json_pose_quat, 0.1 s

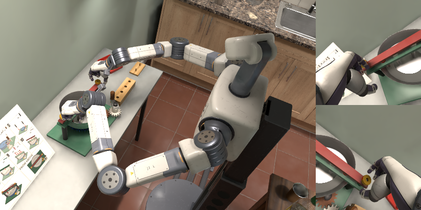R 670 -87 196, 0 0 -100, 100 2 0, 32, tips 15 15 124, 15 79 125, 6 44 74, -10 41 66, -21 39 59. L 639 171 196, 1 0 -100, -100 -3 -1, 30, tips 15 -14 124, 15 -75 125, 7 -43 74, -10 -40 66, -21 -39 60. Base. Camera 154 828 1227, 14 -66 -74, -91 -38 17
{"right": {"position": [0.670, -0.087, 0.196], "rotation": [0.001, 0.698, 0.716, -0.001], "gripper": 0.032, "thumb": [0.015, 0.015, 0.124], "index": [0.015, 0.079, 0.125], "middle": [0.006, 0.044, 0.074], "ring": [-0.010, 0.041, 0.066], "little": [-0.021, 0.039, 0.059]}, "left": {"position": [0.639, 0.171, 0.196], "rotation": [0.001, -0.716, 0.698, -0.002], "gripper": 0.030, "thumb": [0.015, -0.014, 0.124], "index": [0.015, -0.075, 0.125], "middle": [0.007, -0.043, 0.074], "ring": [-0.010, -0.040, 0.066], "little": [-0.021, -0.039, 0.060]}, "base": [0.000, 0.000, 0.000]}

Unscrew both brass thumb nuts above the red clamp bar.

{"right": {"position": [0.669, -0.088, 0.195], "rotation": [0.002, 0.699, 0.715, 0.000], "thumb": [0.015, 0.014, 0.124]}, "left": {"position": [0.661, 0.162, 0.195], "rotation": [0.001, -0.716, 0.698, -0.001], "gripper": 0.031, "thumb": [0.015, -0.015, 0.124], "index": [0.015, -0.079, 0.125]}}
